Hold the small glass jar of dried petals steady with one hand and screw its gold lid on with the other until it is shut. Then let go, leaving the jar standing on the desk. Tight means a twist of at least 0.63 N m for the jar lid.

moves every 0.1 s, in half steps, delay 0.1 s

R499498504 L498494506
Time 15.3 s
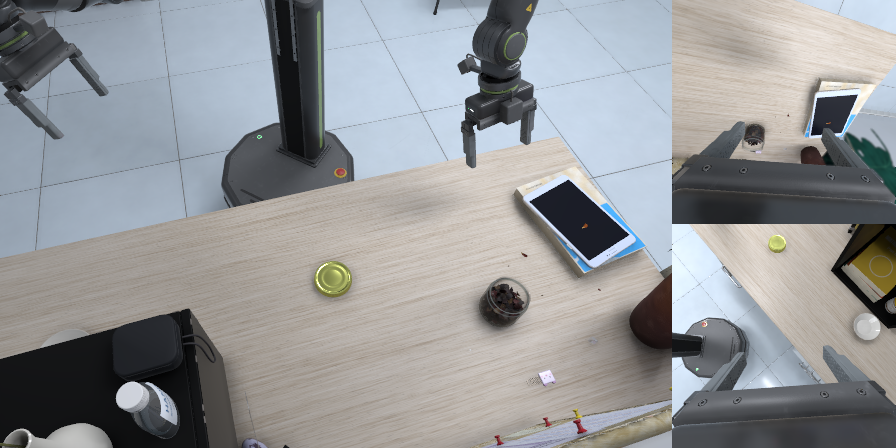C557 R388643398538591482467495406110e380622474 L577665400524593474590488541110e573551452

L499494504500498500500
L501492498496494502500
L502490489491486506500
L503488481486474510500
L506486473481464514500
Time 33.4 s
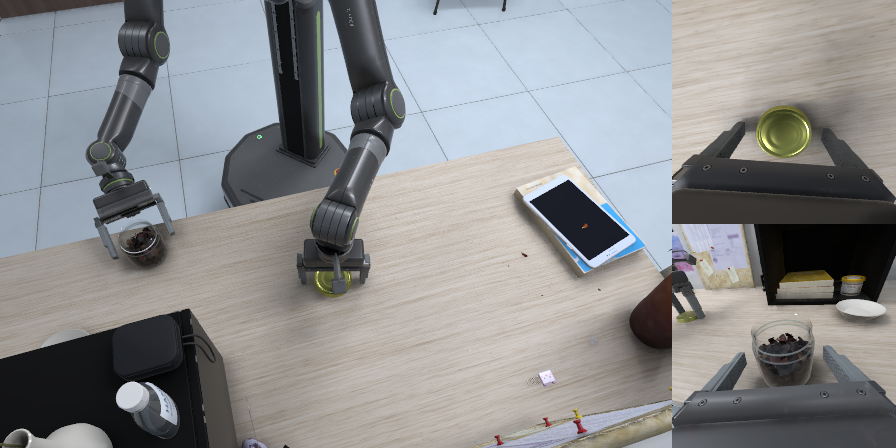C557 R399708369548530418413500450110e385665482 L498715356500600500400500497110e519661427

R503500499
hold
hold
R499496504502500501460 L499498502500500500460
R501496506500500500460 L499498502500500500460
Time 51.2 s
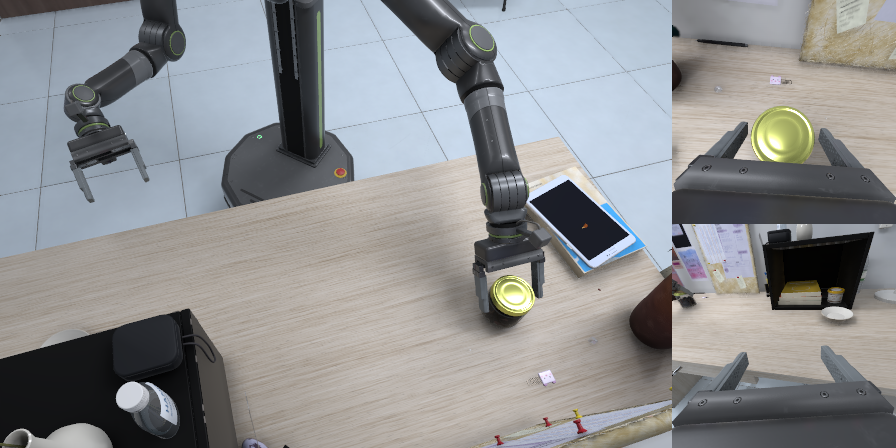C557 R386691393547531417413500450104e386682507 L583701339518574436404500472102e561640444

L484452549
L477446562
R498498503 L470444569
L471450565
L475460555
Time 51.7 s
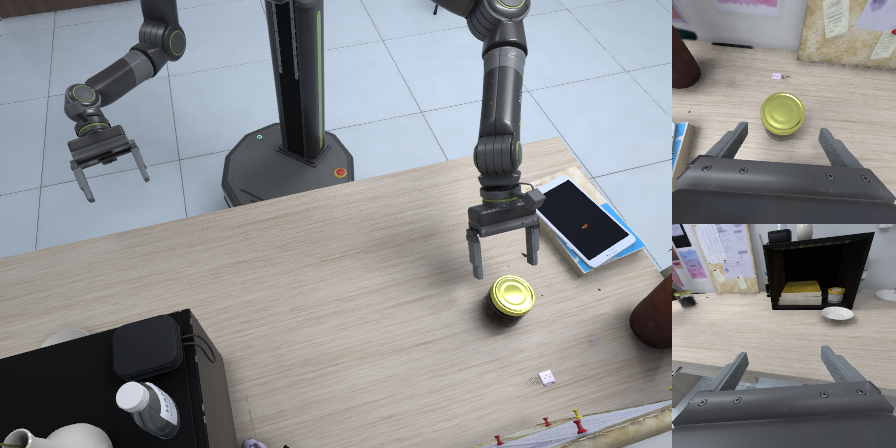C557 R386691393547531417413500450104e386682507 L578688354519574436404500472102e576615457

L480470544
L483472537
L485480529
hold
hold
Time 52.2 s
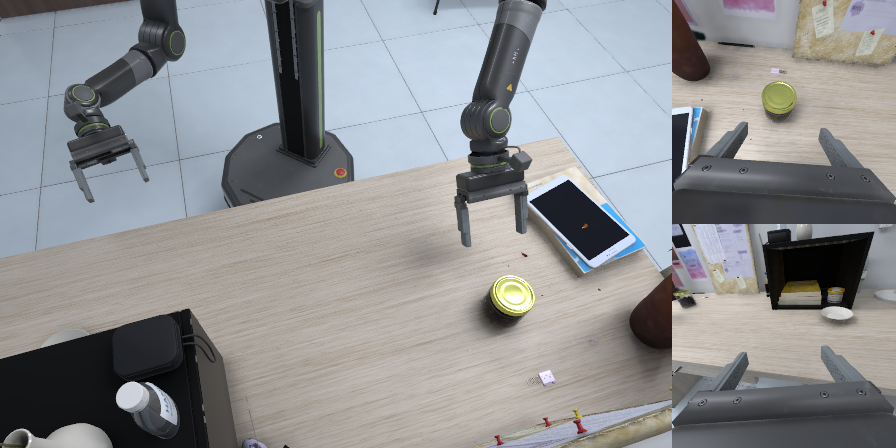C557 R385691393547531417413500450104e386681507 L573681363519574436404500472102e576596455

L501494506
hold
hold
hold
hold
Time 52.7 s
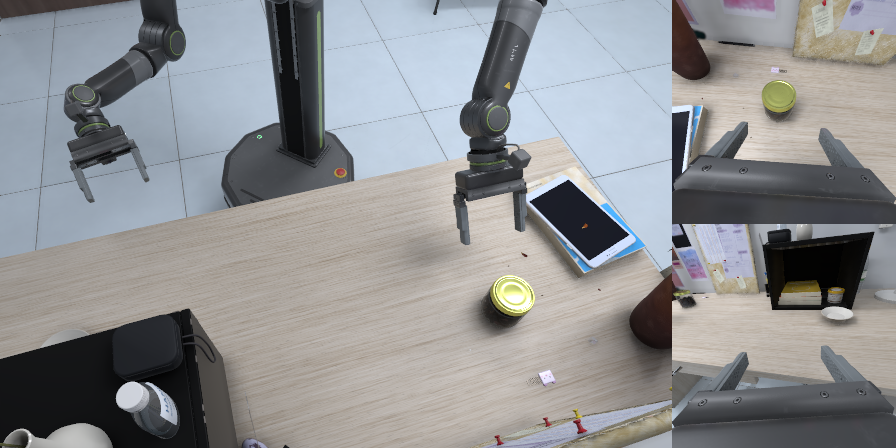C557 R386691393547531417413500450104e386682507 L573681363519574436404500472102e576594455

hold
L500494507
hold
hold
L498496506
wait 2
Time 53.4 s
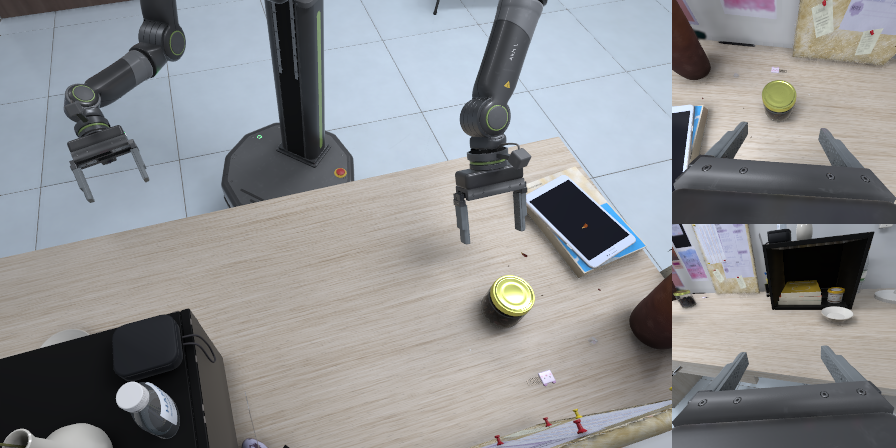C557 R386691393547531417413500450104e386682507 L573681363519574436404500472102e576594454

hold
hold
hold
hold
hold
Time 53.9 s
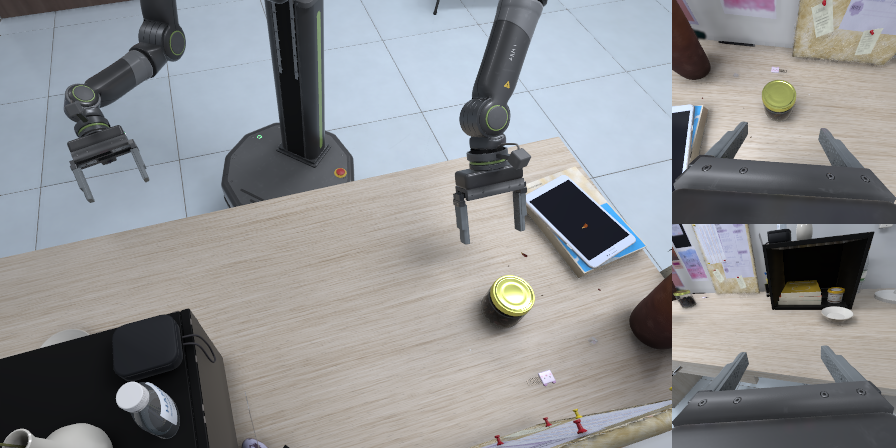C557 R386691393547531417413500450104e386682507 L573681363519574436404500472102e576594454

done
